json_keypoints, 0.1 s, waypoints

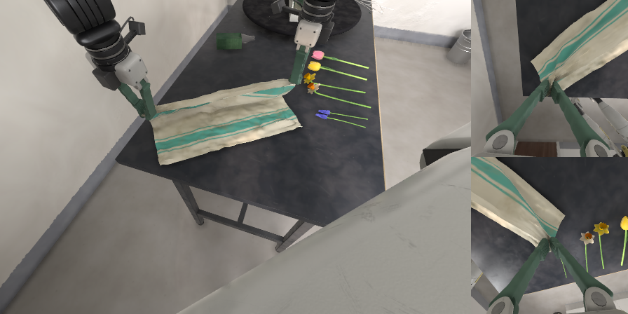R 567 -417 135, 4 -1 -100, 60 -80 3, 2. L 624 -4 133, 7 -7 -100, -80 -60 -2, 2. Camera 189 -32 505, 49 -25 -84, -45 -89 0
{"right": {"points": [562.7, -416.1, 254.8, 560.7, -408.4, 134.6, 573.9, -425.8, 135.2]}, "left": {"points": [615.7, 4.4, 252.8, 615.7, -10.2, 133.2, 633.2, 3.0, 133.6]}}

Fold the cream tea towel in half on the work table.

{"right": {"points": [528.1, -411.4, 214.9, 527.1, -404.7, 94.7, 539.2, -420.6, 95.4]}, "left": {"points": [587.8, 4.6, 214.9, 582.1, -3.8, 94.9, 598.1, 8.2, 94.9]}}
